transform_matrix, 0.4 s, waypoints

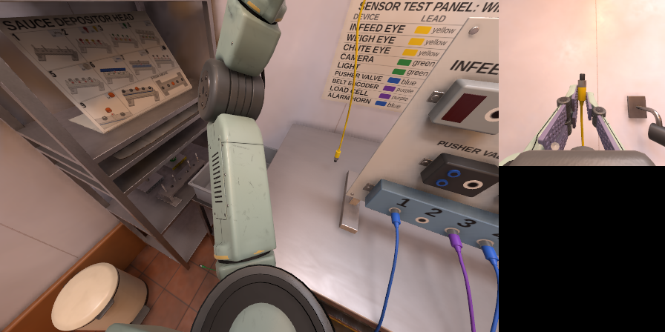R 703 -119 1623, 88 -22 43, -24 -97 0, 13. Base. Head 10 45. Camera 236 14 1314, 70 12 -71, 17 -99 0
matrix: -0.413 -0.241 0.878 0.703 0.101 -0.970 -0.219 -0.119 0.905 -0.002 0.425 1.623; gripper: 0.013
base: 0.000 0.000 0.000
head: 0.173 0.785

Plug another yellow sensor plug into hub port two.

matrix: -0.414 -0.241 0.878 0.703 0.101 -0.970 -0.219 -0.119 0.905 -0.002 0.426 1.624; gripper: 0.000
head: 0.172 0.784
